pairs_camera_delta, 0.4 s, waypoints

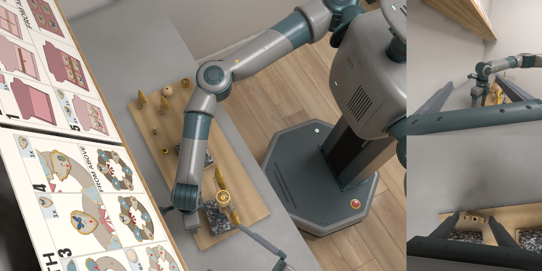R -41 266 1383, 2 39 92, -21 -90 38, 88. L 61 296 1086, -79 -53 31, 58 -81 8, 128. Base. Camera 1404, -1 -39 -92

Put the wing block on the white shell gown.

R: position x=+0 y=+0 z=+0 rotation rx=+0.0 ry=+0.0 rz=-0.2 grip=-40 | L: position x=-1 y=+0 z=+0 rotation rx=-0.1 ry=+0.0 rz=+0.0 | base forward=+0 left=+0 turn_left=+0.0
